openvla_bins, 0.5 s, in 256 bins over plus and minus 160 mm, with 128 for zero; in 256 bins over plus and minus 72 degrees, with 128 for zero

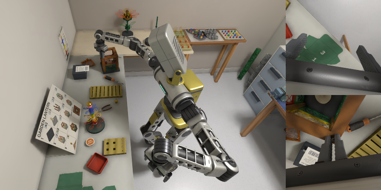R -351 -334 1504, -5 65 76, 84 44 -32, 8. L 57 324 763, -6 65 76, 66 60 -46, 110. Base. Camera 1925, 5 -65 -76

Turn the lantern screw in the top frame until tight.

127 128 128 123 197 208 17 128 128 128 128 128 128 255 128 128 128
